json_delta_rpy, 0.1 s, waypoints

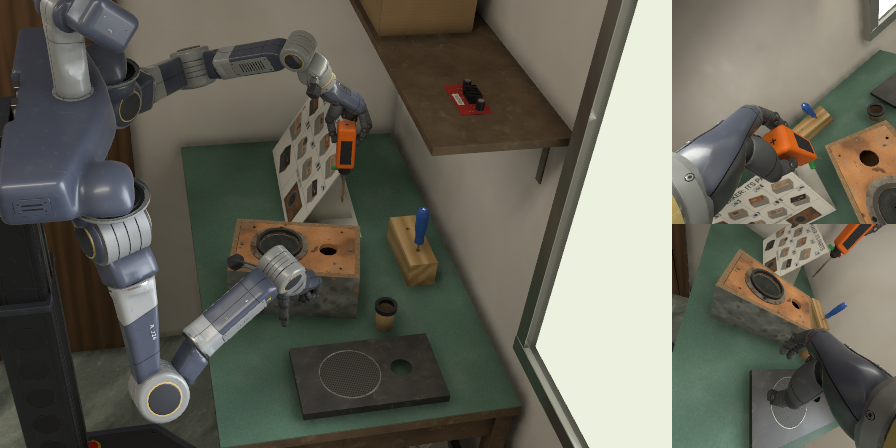R 409 -102 183, 0 0 -100, 51 86 0, 60, tips 15 9 124, 24 84 126, 6 85 126, -10 41 66, -21 40 59. L 590 232 372, 1 0 -100, -99 14 -1, 35, tips 15 -21 124, 26 -71 125, 9 -72 125, -10 -43 56, -22 -41 51. Base. Camera 156 -1340 1415, 20 76 -62, 97 -22 6

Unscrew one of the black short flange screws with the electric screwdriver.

{"right": {"position": {"x": 0.3, "y": 0.3, "z": 0.4}, "rotation": {"roll": 0.1, "pitch": 0.2, "yaw": -0.2}, "thumb": {"thumb_x": 0.1, "thumb_y": 0.5, "thumb_z": 0.0}, "index": {"index_x": 0.0, "index_y": -0.4, "index_z": 0.0}, "middle": {"middle_x": 0.0, "middle_y": 0.1, "middle_z": 0.0}, "ring": {"ring_x": 0.0, "ring_y": 0.0, "ring_z": 0.2}, "little": {"little_x": 0.3, "little_y": 0.0, "little_z": 0.0}}, "left": {"position": {"x": -46.5, "y": -4.5, "z": -6.0}, "rotation": {"roll": -0.3, "pitch": 0.4, "yaw": -2.4}, "grip": 0.22, "thumb": {"thumb_x": 7.0, "thumb_y": -48.0, "thumb_z": -23.0}, "index": {"index_x": -4.5, "index_y": 25.8, "index_z": -8.6}, "middle": {"middle_x": -3.4, "middle_y": 25.2, "middle_z": -10.5}, "ring": {"ring_x": -0.1, "ring_y": 0.3, "ring_z": 0.0}, "little": {"little_x": 0.7, "little_y": 1.0, "little_z": 0.8}}, "base": {"forward": 0.8, "left": 0.6, "turn_left": 0.0}}
